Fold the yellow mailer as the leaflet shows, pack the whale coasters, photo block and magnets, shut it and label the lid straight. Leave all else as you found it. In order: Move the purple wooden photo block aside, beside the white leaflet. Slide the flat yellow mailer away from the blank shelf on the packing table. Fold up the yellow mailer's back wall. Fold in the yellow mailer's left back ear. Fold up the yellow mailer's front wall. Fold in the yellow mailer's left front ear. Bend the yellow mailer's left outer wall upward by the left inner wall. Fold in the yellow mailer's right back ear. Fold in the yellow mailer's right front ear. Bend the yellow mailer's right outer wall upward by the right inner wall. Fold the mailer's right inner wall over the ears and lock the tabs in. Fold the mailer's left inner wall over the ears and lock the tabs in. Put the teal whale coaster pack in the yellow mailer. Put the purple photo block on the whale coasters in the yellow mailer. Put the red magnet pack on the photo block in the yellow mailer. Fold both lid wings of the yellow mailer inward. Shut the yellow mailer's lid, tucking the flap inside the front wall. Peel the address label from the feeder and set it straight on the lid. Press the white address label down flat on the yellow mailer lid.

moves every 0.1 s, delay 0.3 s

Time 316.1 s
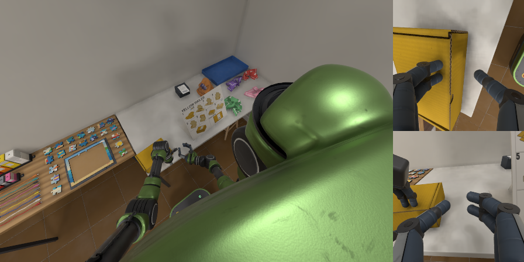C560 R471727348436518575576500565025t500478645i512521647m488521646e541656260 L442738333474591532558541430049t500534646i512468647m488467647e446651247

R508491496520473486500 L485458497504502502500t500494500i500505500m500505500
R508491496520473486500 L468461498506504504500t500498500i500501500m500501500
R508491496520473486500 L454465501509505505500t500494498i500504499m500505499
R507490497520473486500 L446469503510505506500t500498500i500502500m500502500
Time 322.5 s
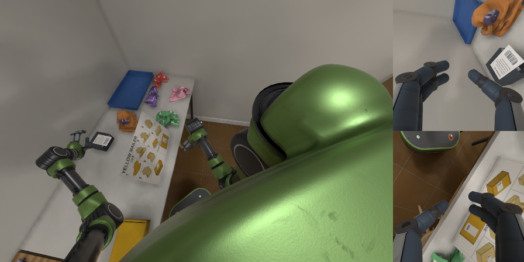C560 R484709338459587471429450450032t500475646i512524647m488524646e538656271 L337670340474534590509594467029t500524645i512477647m488478647e414646239

R501524499e499525501 L501523499e499524501
R501523499e499525501 L501523499e499524501
R501523499e499525501 L501523499e499524501
R501523500e499525501 L501523499e499524501
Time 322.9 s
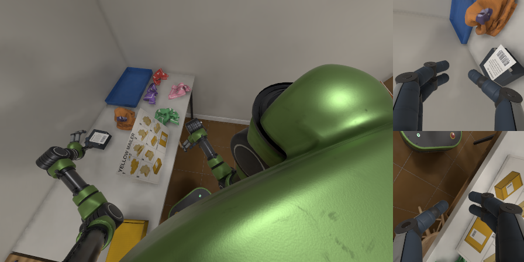C560 R484709338459587471429450450032t500475646i512524647m488524646e538656271 L337671340474534590509594467029t500524645i512477647m488478647e414646239

R501525500e499525501 L500524499e499524501
R501525500e499525501 L500524499e499524501
R500524499e499525501 L501523499e499524501
R500524499e499525501 L501523499e499524501
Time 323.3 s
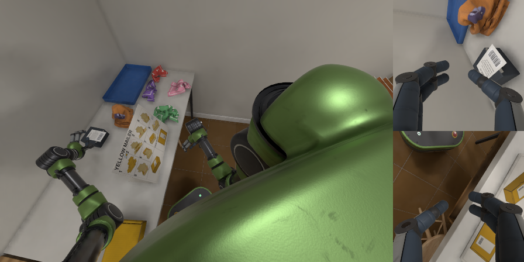C560 R484709339459587471429450450032t500475646i512524647m488524646e538656271 L337670340474534590509594467029t500524645i512477647m488478647e414646239

R500523499e499525501 L501523500e499524501
R501520499e499525501 L501520500e499524501
R501515500e499523501 L501515500e499521502
R501508500e499514501 Le499513501
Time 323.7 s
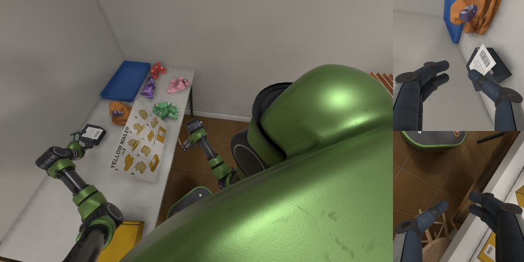C560 R484709338459587471429450450032t500475646i512524647m488524646e538656271 L337670340474534590509594467029t500524645i512477647m488478647e414646239

hold
hold
hold
hold
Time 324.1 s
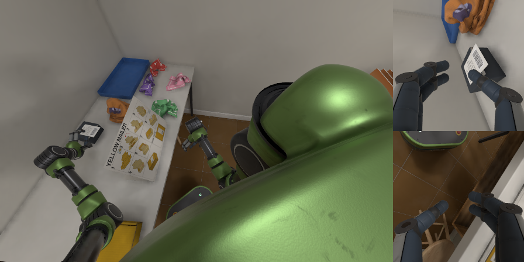C560 R484707339459587472429450450032t500475646i512524647m488524646e538657271 L337668340474534590509594467029t500524645i512477647m488478647e414647239

L500517501507500502500m500501500
L500533503514500504500t500497499i500503499m500504499
L501546504519500505500t500498501i500503500m500502500
L500545505520500506500t500497499i500503499m500504499
L499542508518500505500t500492498i500507498m500507498
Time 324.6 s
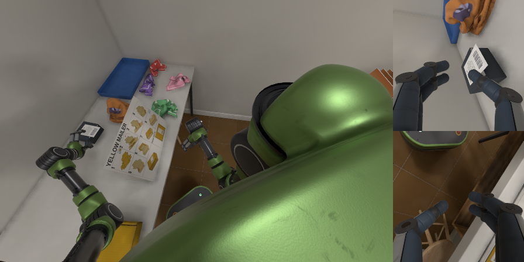C560 R484707339459587471429450450032t500475646i512524647m488524646e538657271 L337672341474530592508595471029t500524645i512477647m488478647e414647239

L497535512515499504500t500498500i500501500m500502500
L496521516509499503500t500496499i500503499m500503499
L495510518t500503501i500497501m500496501
L495501520501500501500t500503501i500498501
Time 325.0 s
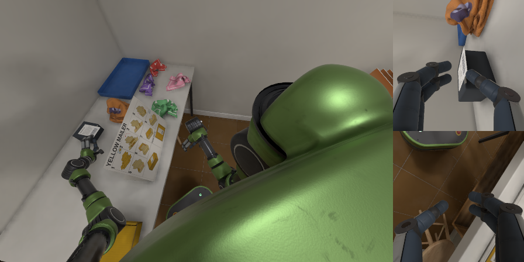C560 R484707339459587471429450450032t500475646i512524647m488524646e538657272 L336687344473506596502600494018t500519644i512482645m488484646e416649236

L495499521
L495499521
L495499520
L497499513
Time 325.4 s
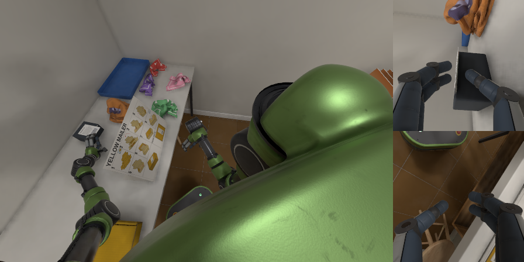C560 R484707339459587471429450450032t500475646i512524647m488524646e538657271 L334691351473500596500600500022t500520645i512481646m488481646e411645242

hold
L500499500
hold
hold
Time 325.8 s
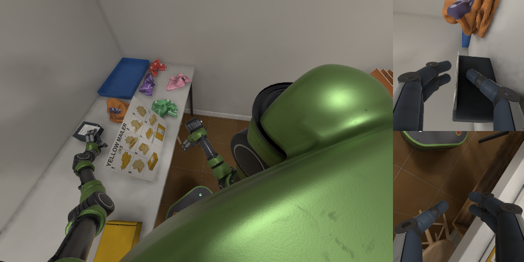C560 R484707338459587471429450450032t500475646i512524647m488524646e538657271 L333691357473500596500600500023t500521645i512480646m488480646e406640248

hold
hold
L501499500
L502499501
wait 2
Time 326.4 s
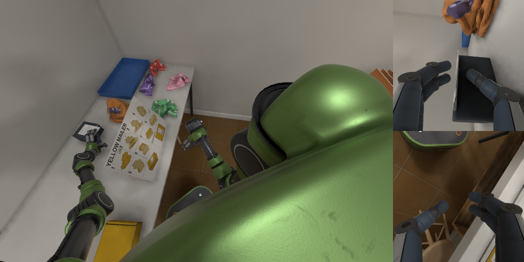C560 R484707339459587471429450450032t500475646i512524647m488524646e538657271 L332691357473500596500600500024t500521645i512480646m488480646e406639249

hold
Lt500497500i500504500m500504500
Lt500496500
Lt500496500i500505500m500504500
Lt500496500i500505500m500504500
Lt500496500i500505500m500504500
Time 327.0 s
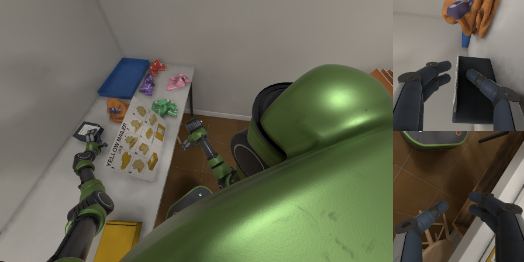C560 R484707339459587471429450450032t500475646i512524647m488524646e538657271 L333691358473500596500600500023t500521645i512481646m488481646e406639249

Lt500496500i500505500m500504500
Lt500496500i500505500m500505500
Lt500496500i500505500m500505500
Lt500496500i500505500m500505500
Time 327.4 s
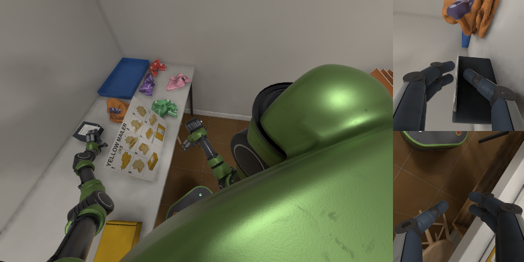C560 R484707339459587471429450450032t500475646i512524647m488524646e538657271 L333691358473500596500600500012t500516645i512487646m488486646e406639249

Lt500496500i500499500m500501500
Lt500496501i500499500m500499500
Lt500496500
Lt500499499i500504499m500503499
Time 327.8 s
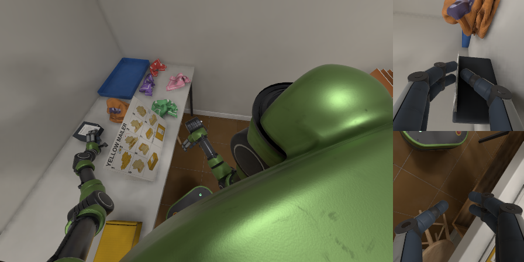C560 R484707339459587471429450450032t500475646i512524647m488524646e538657271 L333691358473500596500600500003t500511645i512491647m488490647e406639249

Lt500495496i500508497m500508497
Lt500491494i500512495m500512495
Lt500488493i500513494m500513494
Lm500512495
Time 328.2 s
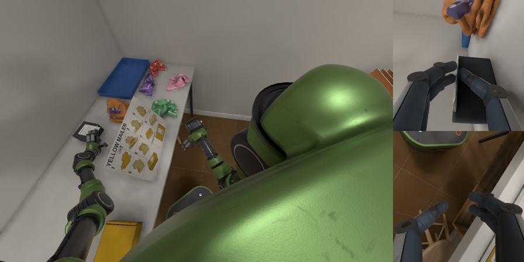C560 R484707339459587471429450450032t500475646i512524647m488524646e538657271 L333691358473500596500600500000t500507645i512490647m488490647e406639249

hold
L501498498t500489495
L500492498
L499483499
L498474499
L497468499
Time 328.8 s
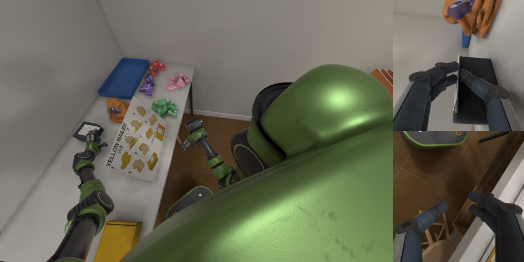C560 R484707339459587471429450450032t500475646i512524647m488524646e538657271 L333690358473500596500600500000t500506643i512493646m488493646e406639249

L498464499
L498462500
L499472500
L500486500
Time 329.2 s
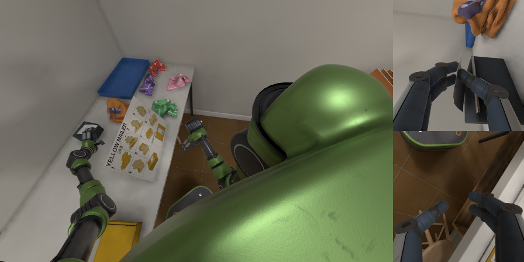C560 R484707338459587471429450450032t500475646i512524647m488524646e538657271 L332682358473501596500600499000t500505643i512493646m488493646e408641247

hold
hold
L501498499
R501496499e500497501 L501495499e499496501
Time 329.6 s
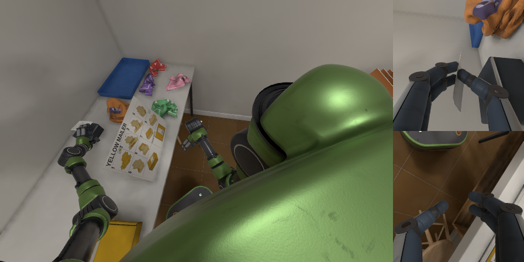C560 R484707339459587471429450450032t500475646i512524647m488524646e538657271 L331673358472501596500600499000t500505643i512493646m488493646e409642246

R501489499e500490501 L501488499e499489501
R501481499e499482501 L501480499e499481501
R500473499e499477501 L501473499e499476501
R500469499e499475502 L501469499e500474501
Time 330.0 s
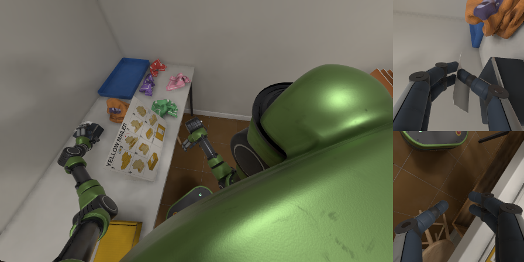C560 R484707338459587471429450450032t500475646i512524647m488524646e538658271 L331673358473500596500600500000t500505643i512493646m488493646e409643246

R500469500e499475502 L501469499e499474501
R501472500e499475502 L501472500e499474501
R501475500e499475501 L501475500e499474501
R501475499e499475501 L500474500e499474501
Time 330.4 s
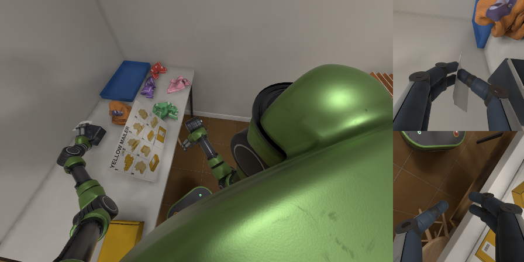C560 R484705338459587471429450450032t500475646i512524647m488524646e538658271 L331672358473500596500600500000t500505643i512493646m488493646e409644246

R500476499e500475501 L500475499e499474501
R500475499e499475501 L500474499e499474501
R501476499e499475501 L501475499e499474501
R501477499e499475501 L501476499e499474501
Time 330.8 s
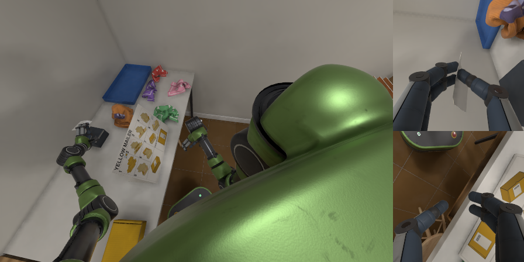C560 R484705338459587471429450450032t500475646i512524647m488524646e538658271 L331671358473500596500600500000t500505643i512493646m488493646e409644246

R501482499e500475500 L501481499e499474502
R501489499e500483501 L501489499e499482502
hold
hold
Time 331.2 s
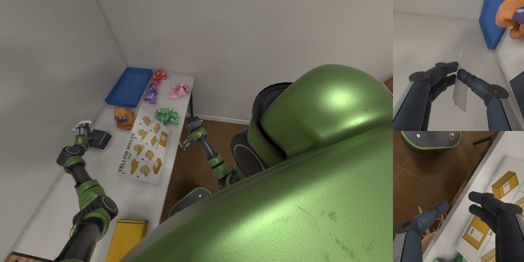C560 R484706338459587471429450450032t500475646i512524647m488524646e538658271 L331672358473500596500600500000t500505643i512493646m488493646e409644246

R500499500
hold
L501498499
hold
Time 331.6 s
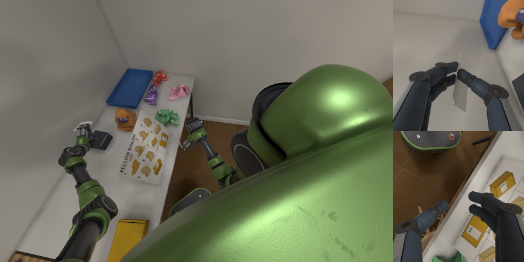C560 R484707338459587471429450450032t500475646i512524647m488524646e538657271 L331673358473500596500600500000t500505643i512493646m488493646e409642246

B498500504
B493501513
B486503525
B479505536
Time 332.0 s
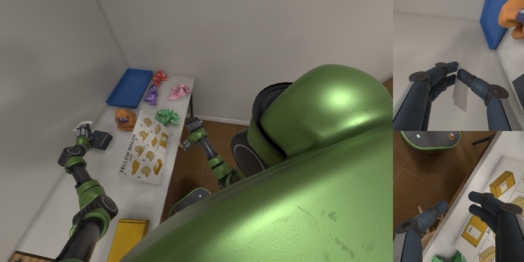C560 R484707338459587471429450450032t500475646i512524647m488524646e538657271 L331673358473500596500600500000t500505643i512493646m488493646e409642246

B472506546
B467506556
B463507564
B460507570
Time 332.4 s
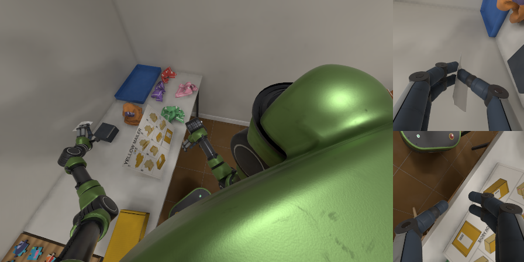C560 R484707337459587471429450450032t500475646i512524647m488524646e539657270 L332673357473501596500600499000t500505643i512493646m488493646e410643247

B457507574
B455507578
B454508579
B455508579
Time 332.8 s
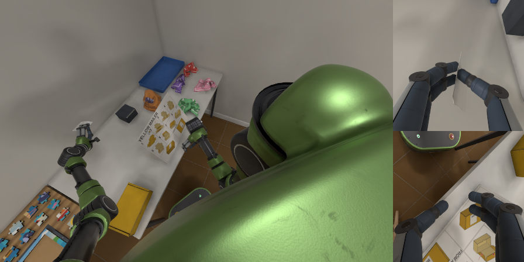C560 R484707338459587471429450450032t500475646i512524647m488524646e539657272 L331673358473500596500600500000t500505643i512493646m488493646e410643250

B456507576
B458507573
B461507567
B466506560
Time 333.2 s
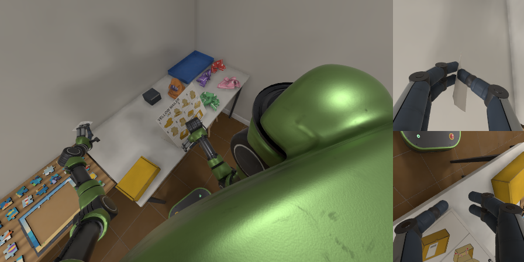C560 R484707339459587472429450450032t500475646i512524647m488524646e539657273 L331673358473500596500600500000t500505643i512493646m488493646e409642251

B470505551
B476504542
B482504532
B489503520
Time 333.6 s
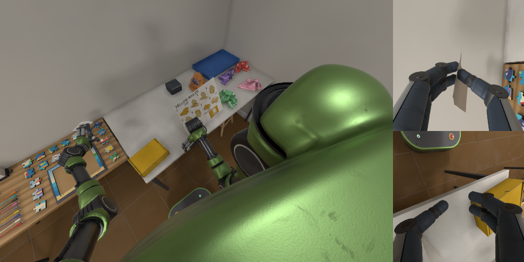C560 R484707339459587472429450450032t500475646i512524647m488524646e539657273 L331673358473500596500600500000t500505643i512493646m488493646e409642250

B495501509
hold
hold
hold
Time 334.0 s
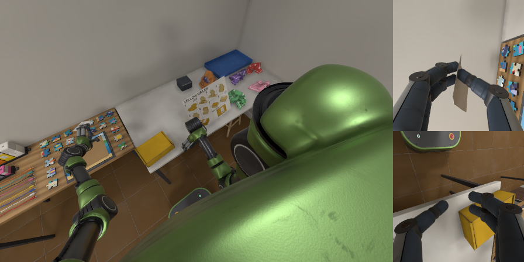C560 R484707339459587472429450450032t500475646i512524647m488524646e538657273 L331673359473500596500600500000t500505643i512493646m488493646e409642248

hold
hold
hold
hold
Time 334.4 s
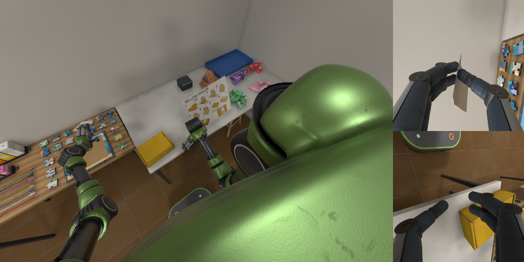C560 R484707338459587471429450450032t500475646i512524647m488524646e538657271 L331673358473500596500600500000t500505643i512493646m488493646e409642245

hold
R480496507 L522506496500504500500
R460491513 L544511491500508500500
R445487518 L560516487500511500500
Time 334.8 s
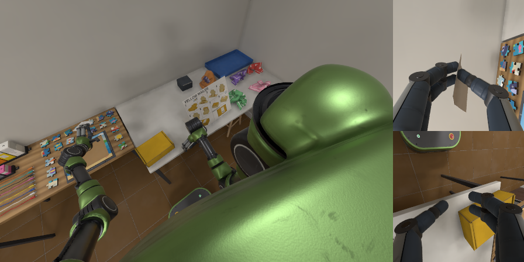C560 R484707339459587471429450450032t500475646i512524647m488524646e538657272 L331673358473500596500600500000t500505643i512493646m488493646e409642246

R443487519 L562515488501511500500
R442487519 L563517488501511500500
R442487519 L562517488501511500500
R442487519 L562517488500512500500
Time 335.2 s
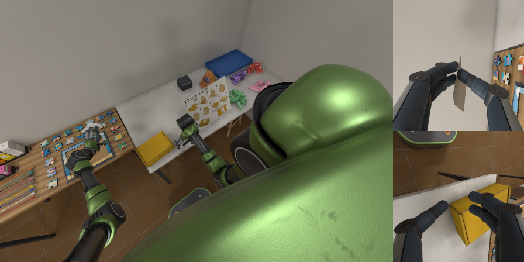C560 R470704343459587471429450450032t500475646i512524647m488524646e533657279 L346677355482501598500600499000t500505643i512493646m488493646e416647241

R443487519 L562516487500512500500
R443487519500501501500 L563516488500512500500
R443487519 L562516488501512500500
R443487519 L562516488501512500500
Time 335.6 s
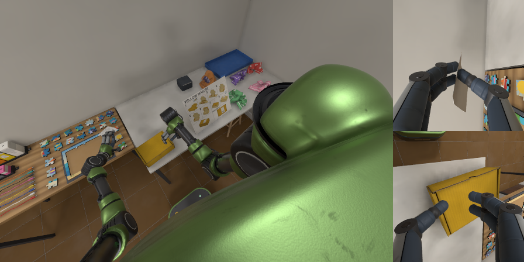C560 R449700350460587471429450450032t500475646i512524647m488524646e520655293 L369684351495500600500600500000t500505643i512493646m488493646e427653232

R446487518 L562517488500512500500
R463490512 L562517488500512500500
L562517488500512500500
R497498501 L562517487501511500500
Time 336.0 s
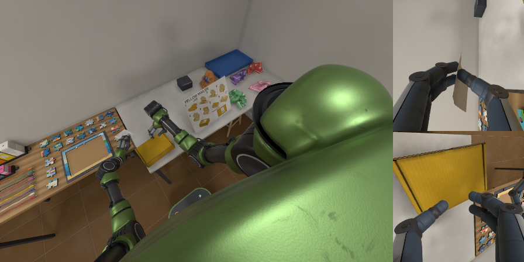C560 R428696357459586471429450451032t500475646i512524647m488524646e504647305 L391690347509500600500600500000t500505643i512493646m488493646e436656224

L563516487501511500500
L563517488500512500500
R501500499 L558515489500511500500
L540511492500508500500
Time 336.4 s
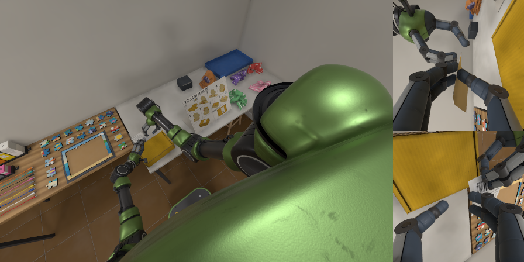C560 R421694360459586471429450451032t500475646i512524647m488524646e497642310 L414696343523500597500600500000t500505643i512493646m488493646e443657217

L519505496
hold
hold
hold
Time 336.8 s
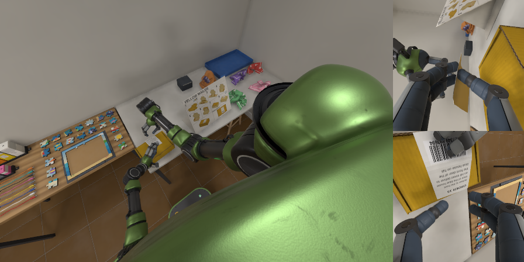C560 R421694360459586472429450451032t500475646i512524647m488524646e497642310 L432701340534500594500600500000t500505643i512493646m488493646e446657212

hold
hold
L500499498
hold
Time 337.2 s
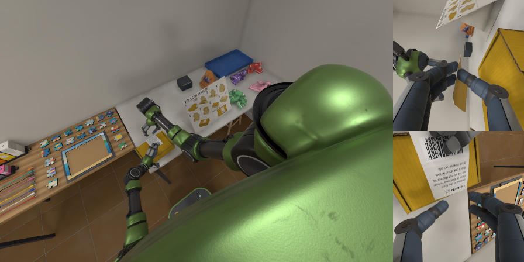C560 R421694360459586472429450451032t500475646i512524647m488524646e497642310 L433701340535500594500600500000t500505643i512493646m488493646e446657212

hold
hold
R497505496 L499501502499500495500
R493510493 L498503506498499489500
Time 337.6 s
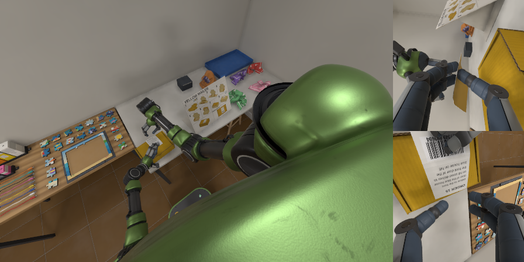C560 R421694360459586472429450451032t500475646i512524647m488524646e497642310 L433701339535500594500600500000t500505643i512493646m488493646e446657211

R491515490 L496504508497499485500
R490515490 L496505508495499484500
R490515490 L496507506493499486500
R491514491 L497508504491499489500
R494509493 L499506501493500493500
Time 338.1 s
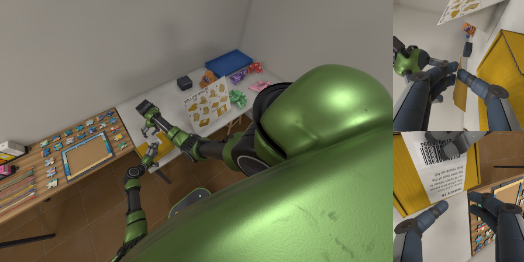C560 R419697358459586471429450451032t500475646i512524647m488524646e496642310 L432702341534498594511599498000t500505643i512493646m488493646e445657215

R498504496
hold
hold
hold
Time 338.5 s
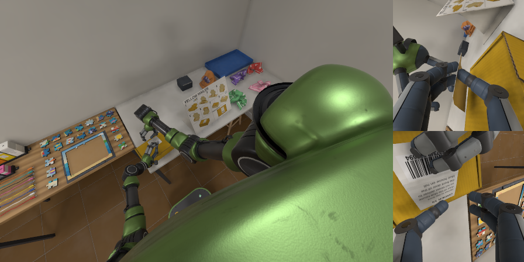C560 R416703355459586471429450451032t500475646i512524647m488524646e494642309 L431705343533502594526596489000t500505643i512493646m488493646e443657219

R501502500 L501502501497500497500
R501505499 L501504502493500494500
R501507499 L501506501488500491500
R501507499 L501507500486500488500
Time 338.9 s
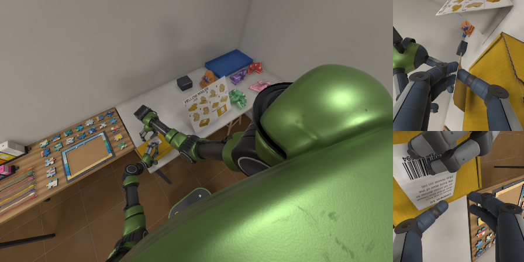C560 R415703354459586472429450451032t500475646i512524647m488524646e494642308 L430705343533502594527596488000t500505643i512493646m488493646e443657219

R501507499 L501507499484500487500
R501508499 L502506498485500487500
R502512498 L502503498489500491500
R502516498
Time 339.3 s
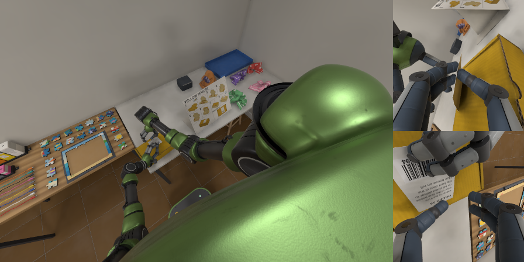C560 R415705354459586471429450451032t500475646i512524647m488524646e494642308 L431708343534510594536590477000t500505643i512493646m488493646e441657222

R502516498
R501514499
R501511499
R501509499
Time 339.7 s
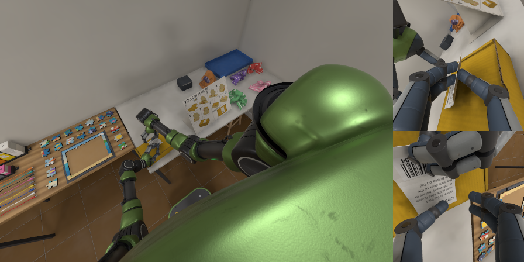C560 R416709354459586471429450451032t500475646i512524647m488524646e494642308 L431710343535519592547581465000t500505643i512493646m488493646e440656225

hold
Rt500497501
Rt500495502
Rt500494502
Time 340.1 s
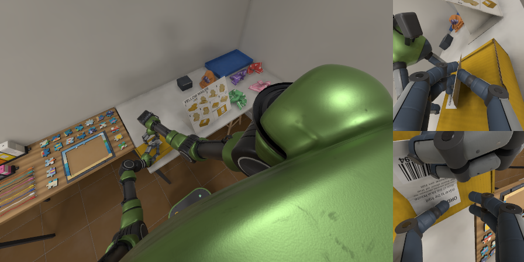C560 R416714354459586472429450451029t500478645i512524647m488524646e494641309 L431710343535519592547581465000t500505643i512493646m488493646e440656225

R501503498t500493502
Rt500492502 Lt500492496i500509496m500508496
Rt500491502 Lt500497499i500503499m500503499
Rt500490503 Lt500501500i500499500m500499500
